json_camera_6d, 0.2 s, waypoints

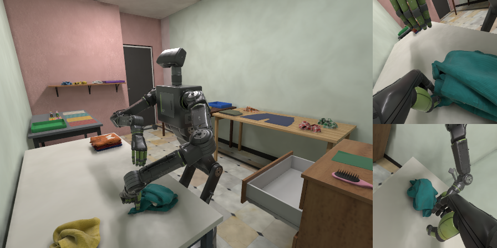R -237 200 952, -11 98 19, 44 22 -87, 31, tips 15 24 124, 21 69 125, 4 70 125, -12 70 122, -28 72 109. L -224 370 814, 9 95 31, 59 20 -78, 0, tips 16 -36 124, 17 -52 126, 6 -45 63, -10 -41 57, -22 -42 51. Base. Camera 1370, -2 -96 -27
{"right": {"position": [-0.237, 0.200, 0.952], "rotation": [0.894, 0.009, 0.449, 0.436, 0.217, -0.873], "gripper": 0.031, "thumb": [0.015, 0.024, 0.124], "index": [0.021, 0.069, 0.125], "middle": [0.004, 0.070, 0.125], "ring": [-0.012, 0.070, 0.122], "little": [-0.028, 0.072, 0.109]}, "left": {"position": [-0.224, 0.370, 0.814], "rotation": [0.805, -0.248, 0.538, 0.587, 0.203, -0.784], "gripper": 0.000, "thumb": [0.016, -0.036, 0.124], "index": [0.017, -0.052, 0.126], "middle": [0.006, -0.045, 0.063], "ring": [-0.010, -0.041, 0.057], "little": [-0.022, -0.042, 0.051]}, "base": [0.000, 0.000, 0.000]}

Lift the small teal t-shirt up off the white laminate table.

{"right": {"position": [-0.237, 0.201, 0.952], "rotation": [0.894, 0.009, 0.449, 0.437, 0.217, -0.873], "gripper": 0.031, "thumb": [0.015, 0.023, 0.124], "index": [0.021, 0.070, 0.125], "middle": [0.004, 0.071, 0.125], "ring": [-0.012, 0.070, 0.122], "little": [-0.028, 0.072, 0.109]}, "left": {"position": [-0.223, 0.373, 0.816], "rotation": [0.806, -0.250, 0.537, 0.586, 0.204, -0.784], "gripper": 0.000, "thumb": [0.020, -0.075, 0.104], "index": [0.025, -0.014, 0.101], "middle": [0.006, -0.045, 0.062], "ring": [-0.010, -0.043, 0.055], "little": [-0.022, -0.042, 0.051]}, "base": [0.000, 0.000, 0.000]}
